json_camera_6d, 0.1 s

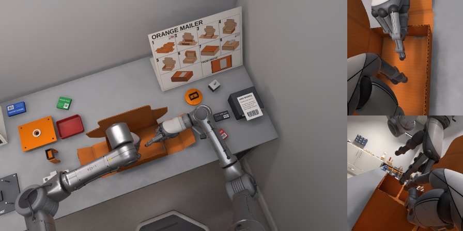R -64 113 1311, -53 53 66, -79 -2 -62, 0, tips 27 86 101, 31 119 131, 6 44 69, -11 41 63. L -186 166 1211, -31 71 64, -43 50 -76, 100, tips 9 6 134, 26 -106 137, 6 -115 135, -11 -44 71. Base. Camera 2099, 0 -32 -95
{"right": {"position": [-0.064, 0.113, 1.311], "rotation": [0.316, 0.849, -0.424, -0.787, -0.015, -0.617], "gripper": 0.000, "thumb": [0.027, 0.086, 0.101], "index": [0.031, 0.119, 0.131], "middle": [0.006, 0.044, 0.069], "ring": [-0.011, 0.041, 0.063]}, "left": {"position": [-0.186, 0.166, 1.211], "rotation": [0.851, 0.504, -0.147, -0.425, 0.497, -0.756], "gripper": 0.100, "thumb": [0.009, 0.006, 0.134], "index": [0.026, -0.106, 0.137], "middle": [0.006, -0.115, 0.135], "ring": [-0.011, -0.044, 0.071]}, "base": [0.000, 0.000, 0.000]}

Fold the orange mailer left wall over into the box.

{"right": {"position": [-0.066, 0.116, 1.318], "rotation": [0.320, 0.838, -0.442, -0.786, -0.026, -0.618], "gripper": 0.000, "thumb": [0.026, 0.082, 0.105], "index": [0.031, 0.119, 0.132], "middle": [0.006, 0.043, 0.069], "ring": [-0.011, 0.040, 0.064]}, "left": {"position": [-0.193, 0.153, 1.198], "rotation": [0.770, 0.604, -0.204, -0.549, 0.465, -0.694], "gripper": 0.094, "thumb": [0.009, 0.005, 0.134], "index": [0.026, -0.107, 0.135], "middle": [0.007, -0.109, 0.135], "ring": [-0.011, -0.044, 0.071]}, "base": [0.000, 0.000, 0.000]}
